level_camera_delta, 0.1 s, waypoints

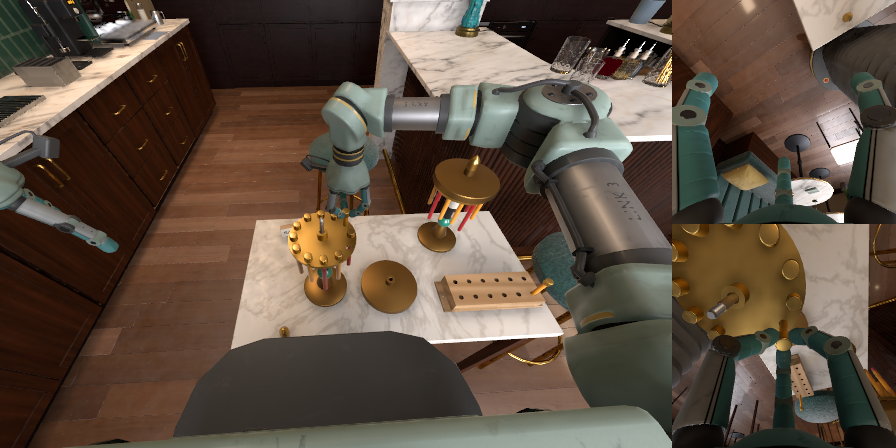R 25 439 412, 1 100 0, 74 0 67, 13, tips 0 -15 146, 12 7 146, -13 7 146. L -415 299 207, 0 100 0, 100 0 6, 142, tips 0 82 147, 71 -41 147, -71 -41 147. Base. Camera 759, 0 76 64, 100 0 0

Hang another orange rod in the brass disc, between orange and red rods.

R501527499500500500487t500511494i484491490m514490491 L500500500500500500500 B500500500
